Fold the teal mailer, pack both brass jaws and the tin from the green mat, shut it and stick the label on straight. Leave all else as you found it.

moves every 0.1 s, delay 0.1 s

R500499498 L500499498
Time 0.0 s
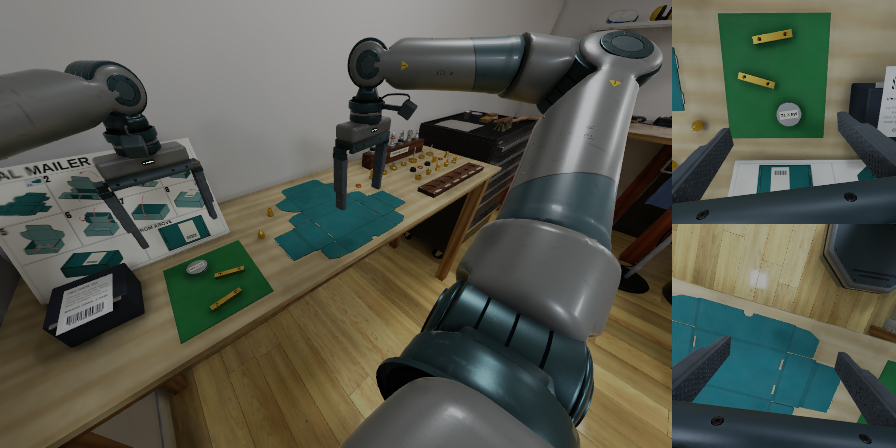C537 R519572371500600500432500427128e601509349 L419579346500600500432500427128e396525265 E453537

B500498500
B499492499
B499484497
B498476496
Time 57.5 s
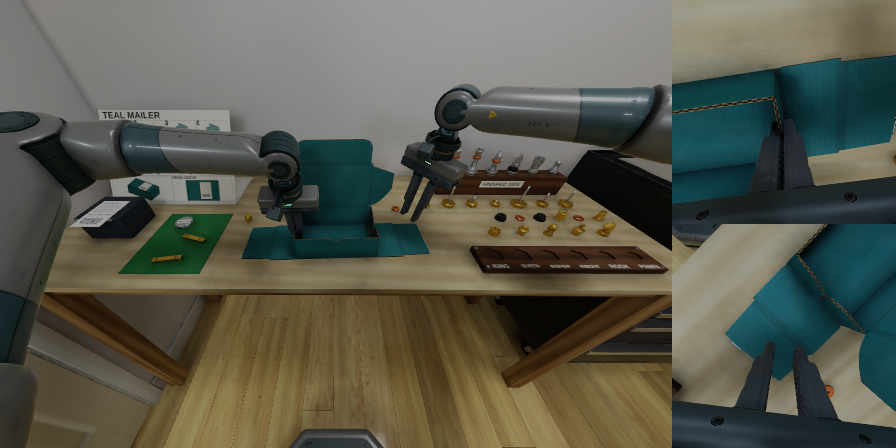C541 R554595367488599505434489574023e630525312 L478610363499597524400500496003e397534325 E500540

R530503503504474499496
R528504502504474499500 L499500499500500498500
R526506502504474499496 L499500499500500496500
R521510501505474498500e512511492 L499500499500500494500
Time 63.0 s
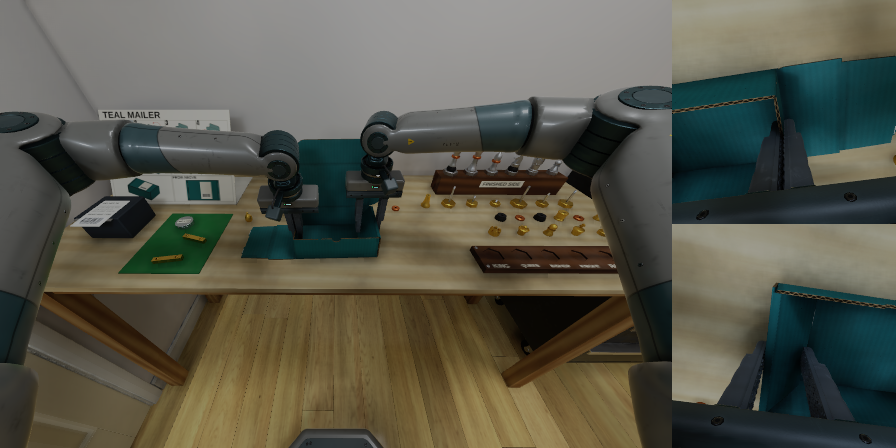C541 R527607367500600508400500497034e604528328 L478610363499597524400500497003e397535325 E500540

R508507500500500500490
R508502500500500500486
R506500499
hold
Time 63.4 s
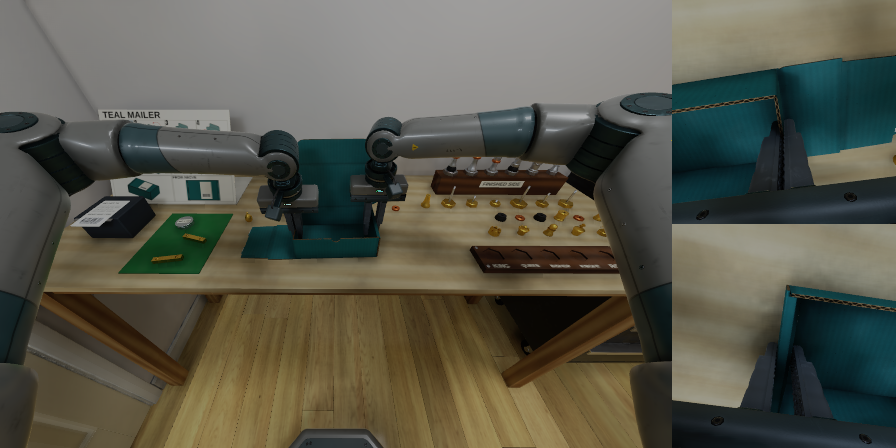C541 R529609367500600508400500497018e606529328 L478610363499597524400500497003e397535325 E500540

hold
hold
R501499500501500499483
hold
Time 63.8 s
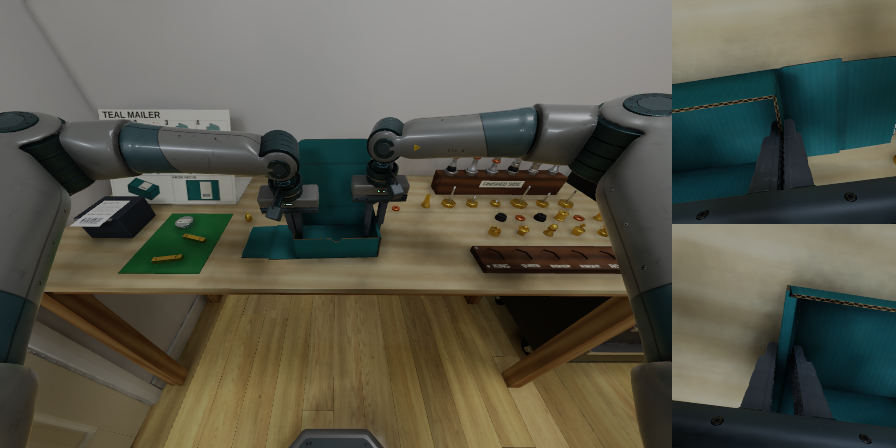C541 R530609367500600508400500497010e607529327 L478610363499597524400500497003e397535325 E500540

hold
hold
L500501499500499500525
hold
hold
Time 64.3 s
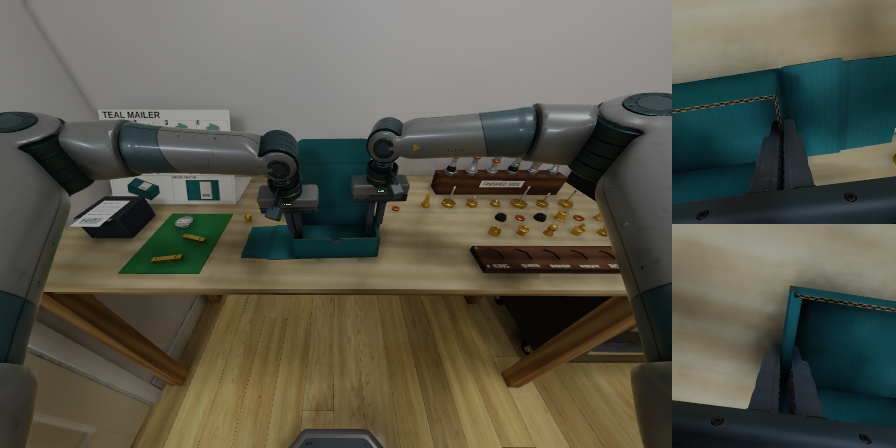C541 R530609367500600508400501496009e607529328 L478610363499597524400500497007e397535325 E500540

R500499499
L500495499
L500477497
R500499499500500500500 L501457494
